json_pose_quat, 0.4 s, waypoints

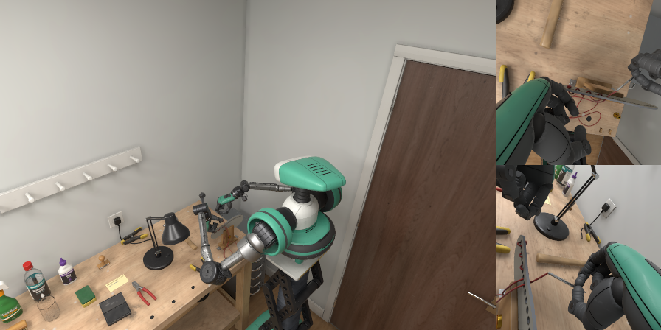R 504 30 188, 5 23 -97, 54 81 22, 0, tips 18 38 106, 19 51 108, 7 45 63, -10 42 56, -22 42 51. L 408 122 230, -35 -77 -53, -55 -29 78, 7, tips 17 -32 106, 18 -63 108, 6 -44 74, -10 -40 66, -21 -39 60. Base. Camera -566 968 1406, 58 -62 -52, -72 -70 3
{"right": {"position": [0.504, 0.030, 0.188], "rotation": [0.011, -0.283, -0.951, -0.120], "gripper": 0.000, "thumb": [0.018, 0.038, 0.106], "index": [0.019, 0.051, 0.108], "middle": [0.007, 0.045, 0.063], "ring": [-0.010, 0.042, 0.056], "little": [-0.022, 0.042, 0.051]}, "left": {"position": [0.408, 0.122, 0.230], "rotation": [0.483, 0.803, -0.349, -0.007], "gripper": 0.007, "thumb": [0.017, -0.032, 0.106], "index": [0.018, -0.063, 0.108], "middle": [0.006, -0.044, 0.074], "ring": [-0.010, -0.040, 0.066], "little": [-0.021, -0.039, 0.060]}, "base": [0.000, 0.000, 0.000]}

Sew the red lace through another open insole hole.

{"right": {"position": [0.508, 0.020, 0.208], "rotation": [-0.006, -0.415, -0.897, -0.153], "thumb": [0.020, 0.054, 0.096], "index": [0.023, 0.037, 0.097], "ring": [-0.011, 0.042, 0.057], "little": [-0.021, 0.041, 0.052]}, "left": {"position": [0.437, 0.127, 0.248], "rotation": [0.419, 0.775, -0.473, -0.027], "index": [0.017, -0.063, 0.107], "middle": [0.006, -0.044, 0.075], "little": [-0.022, -0.039, 0.060]}}
